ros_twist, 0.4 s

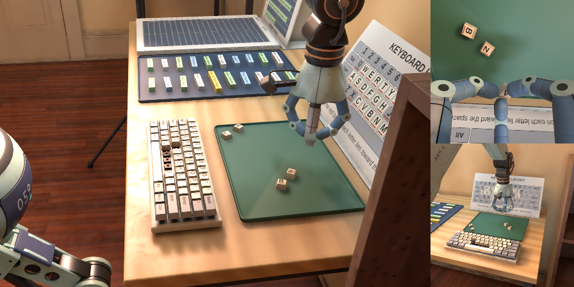R 561 -4 63, 1 0 -100, 38 92 0, 14, tips 0 -14 131, 14 7 132, -14 6 132. Base. Camera 325 -637 480, 8 83 -55, 100 -9 1

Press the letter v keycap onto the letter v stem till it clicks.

twist: {linear: {x: -0.195, y: 0.030, z: 0.021}, angular: {x: 0.00, y: 0.01, z: -2.03}}
gripper: {position: 0.000}
thumb: {thumb_x: 0.000, thumb_y: 0.000, thumb_z: 0.000}
index: {index_x: 0.000, index_y: 0.000, index_z: 0.000}
middle: {middle_x: 0.000, middle_y: 0.000, middle_z: 0.000}
cmd_vel: {linear: {x: 0.000, y: 0.000}, angular: {z: 0.000}}
